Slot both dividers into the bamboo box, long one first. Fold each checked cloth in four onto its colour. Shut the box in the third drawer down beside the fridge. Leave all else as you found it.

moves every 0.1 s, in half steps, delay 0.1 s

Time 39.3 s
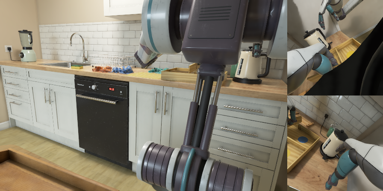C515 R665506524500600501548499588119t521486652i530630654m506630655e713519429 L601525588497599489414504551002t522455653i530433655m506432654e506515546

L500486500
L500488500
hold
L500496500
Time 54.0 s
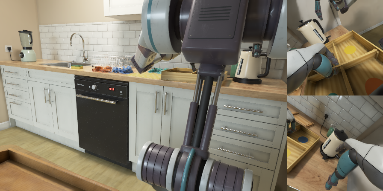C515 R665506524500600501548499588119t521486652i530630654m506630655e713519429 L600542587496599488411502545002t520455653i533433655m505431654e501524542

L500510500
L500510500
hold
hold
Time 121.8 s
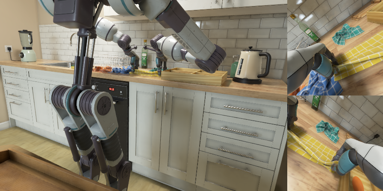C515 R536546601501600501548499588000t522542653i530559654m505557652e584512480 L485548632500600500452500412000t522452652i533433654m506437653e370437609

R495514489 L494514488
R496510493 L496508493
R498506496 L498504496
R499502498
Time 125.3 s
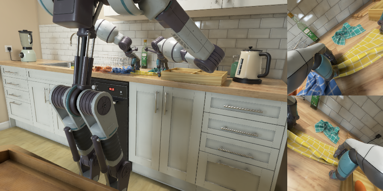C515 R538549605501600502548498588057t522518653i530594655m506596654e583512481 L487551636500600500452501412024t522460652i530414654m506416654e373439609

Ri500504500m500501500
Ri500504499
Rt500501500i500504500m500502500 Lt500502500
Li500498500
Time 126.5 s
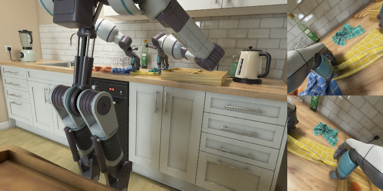C515 R538542606500600501548499588058t522519653i530598655m506597654e584510484 L487549636500600500452500412023t521460652i530417654m506418654e372438609

L500500500t500507501
hold
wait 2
Lt500497500i500501500m500501500
L501502502t500494500i500504500m500505500
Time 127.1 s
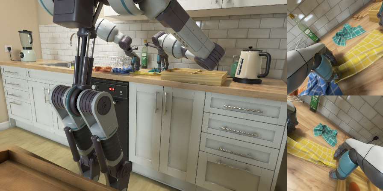C515 R538541606500600500548499588058t522519653i530598655m506597654e584510484 L487549636500600500452500412030t521467653i530417654m506417654e372438609

hold
Lt500495500i500504500m500505500
Lt500496500i500504500m500505500
Lt500496500i500504500m500505500
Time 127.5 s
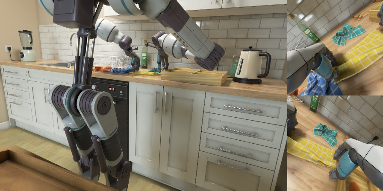C515 R538541606500600500548499588058t522519653i530598655m506597654e584510484 L487549636500600500452500412020t521462653i530421654m506422654e372438609

Lt500496500i500504500m500505500
Lt500495500i500504500m500505500
L500500500t500495500i500505500m500505500
Lt500495500i500505500m500505500
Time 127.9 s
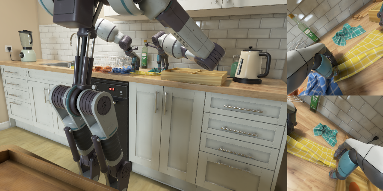C515 R538541606500600500548499588058t522519653i530598655m506597654e584510484 L487549636500600500452500412009t522457653i530426654m506428655e372438609

Lt500495500i500505500m500505500
Lt500495500i500505500m500506500
Lt499494500i500505500m500506500
Lt500494499i500506499m500506499
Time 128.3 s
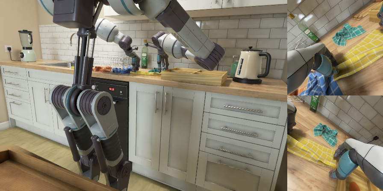C515 R538541606500600500548499588058t522519653i530598655m506597654e584510484 L487549636500600500452500412000t522452654i530431655m506434655e372438609

Lt500497499i500508499
Lt500491497i500506498
Lt501480493i499513495m500506497
Lt503469488i499519491m501510495
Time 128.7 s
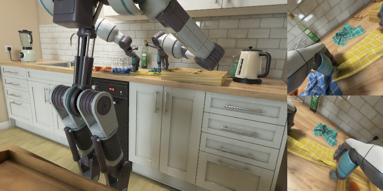C515 R538541606500600500548499588058t522519653i530598655m506597654e584510484 L487549636500600500452500412000t521453655i530434656m506437655e372438609

Lt504465486i499520491m501511495
L500496500m501510495
L500492500t503467486
L501482502
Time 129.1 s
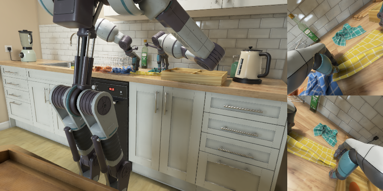C515 R538541606500600500548499588058t522519653i530598655m506597654e584510484 L487548636500600500452500412000t522450654i531433656m507438655e372438609

L501476502e500480500
Re505494502 L502470504
L502468504
L504468503
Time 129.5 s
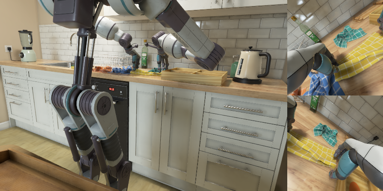C515 R538541605500600500548500588058t522519653i530598655m506597654e584510484 L487544636500600500452500412000t522450654i531433656m507438655e372434609

L501474502
L501480502
L501486502
hold
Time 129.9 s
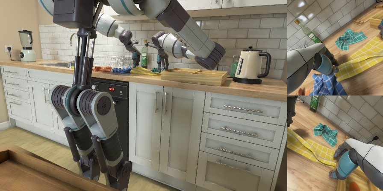C515 R538541606500600500548499588058t522519653i530598655m506597654e584509484 L488538637500600500452500412000t522450654i531433656m507438655e370432608

hold
hold
hold
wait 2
R501502502500496500500t500502500i500498500m500498500
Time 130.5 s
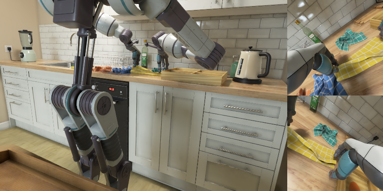C515 R538541606500600500548499588058t522519653i530598655m506597654e584509484 L488537637500600500452500412000t522450654i531433656m507438655e370431608

R500502504500494500500t500505500i500495500m500495500
R499504507498488501500i500495500m500495500
R498508510500482500500t500504500i500495500m500495500
R499510512500480500500t500504500i500495500m500495500
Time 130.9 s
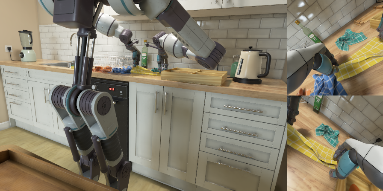C515 R538542607500600500542500591049t522523653i530593655m506592654e585509484 L488537637500600500452500412000t522450654i531433656m507438655e370431608

R501510511501480502500i500496500m500497500
R500510509501484502500m500499500
R500514504500490500500t500509498i500493498m500497499
R501516502t499502500i500499500m500499500
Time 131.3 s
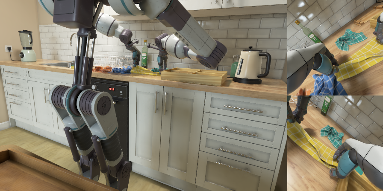C515 R538544609500600500529500596042t522526653i530588655m506589654e586508483 L488537637500600500452500412000t522450654i531433656m507438655e370431608

R501514502i500501500
R500510500m500501501
R500506500m500501500
hold
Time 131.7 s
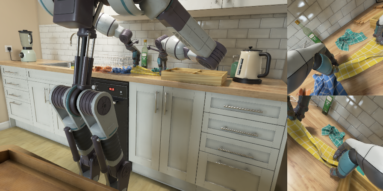C515 R538547609500600500529500596039t521528653i530588654m506588655e586508483 L488537637500600500452500412000t522450654i531433656m507438655e370431608

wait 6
Rt500504500i500497500m500497500
Rt500506500i500496500m500495500
Ri500496500
Rt500505500i500496500m500495500
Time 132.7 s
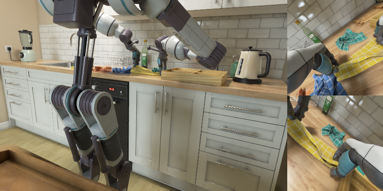C515 R538547609500600500529500596034t521531653i530586654m506586654e586509483 L488537637500600500452500412000t522450654i531433656m507438655e370431608

Rt500504500i500496500m500495500
Rt500504500i500496500m500495500
Rt500504500i500496500m500495500
Rt500504500i500496500m500495500
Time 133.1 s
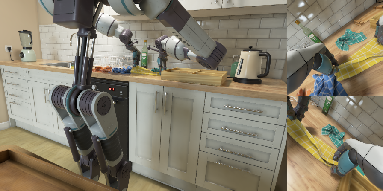C515 R538547609500600500529500596023t521537653i530581654m506580654e586509483 L488537637500600500452500412000t522450654i531433656m507438655e370431608

Rt500504500i500496500m500495500
Rt500504500i500496500m500495500
Rt500505500i500496500m500495500
Rt500505500i500495500m500495500
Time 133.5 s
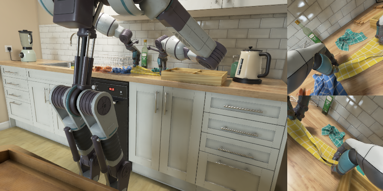C515 R538547609500600500529500596013t522541653i530576654m506573654e586509483 L488537637500600500452500412000t522450654i531433656m507438655e370431608

Rt500505500i500495500m500495500
Rt500505500i500495500m500495500
Rt500505500i500495500m500495500
Rt500505500i500495500m500495500
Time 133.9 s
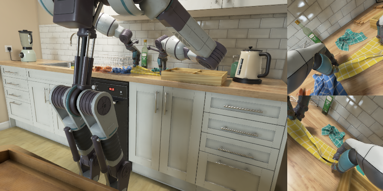C515 R538547609500600500529500596000t522547654i530570655m506567655e586509483 L488537637500600500452500412000t522450654i531433656m507438655e370431608

Rt500506500i500494500m500494500
Rt500508499i500493499
Rt500506499i500495499m500498499
R500500500t501517494i499489496m500494496
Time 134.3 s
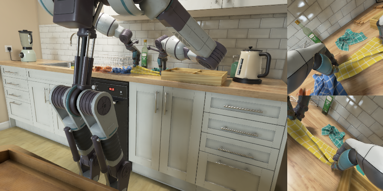C515 R538547609500600500529500596000t522548655i530567656m506563656e586509483 L488537637500600500452500412000t522450654i531433656m507438655e370431608

Rt502528490i499482493m501490495
Rt503535485i499477490m501488494
hold
hold
